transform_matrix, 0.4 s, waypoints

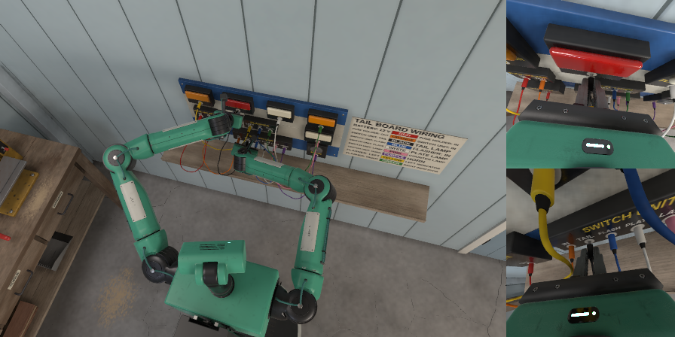R 720 160 158, 72 20 -66, 2 -96 -27, 11. L 728 187 386, 71 1 -70, -1 -100 -2, 11. Base. Camera -94 -254 1713, 41 20 -89, 29 -95 -8
right matrix: 0.691 0.024 0.723 0.720 -0.180 -0.963 0.203 0.160 0.700 -0.270 -0.661 0.158; gripper: 0.011
left matrix: 0.700 -0.007 0.714 0.728 -0.018 -1.000 0.008 0.187 0.714 -0.019 -0.700 0.386; gripper: 0.011
base: 0.000 0.000 0.000

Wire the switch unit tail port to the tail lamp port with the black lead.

right matrix: 0.690 0.026 0.724 0.732 -0.180 -0.962 0.206 0.160 0.701 -0.272 -0.659 0.159; gripper: 0.000
left matrix: 0.698 -0.008 0.716 0.740 -0.019 -1.000 0.006 0.186 0.716 -0.018 -0.698 0.388; gripper: 0.000
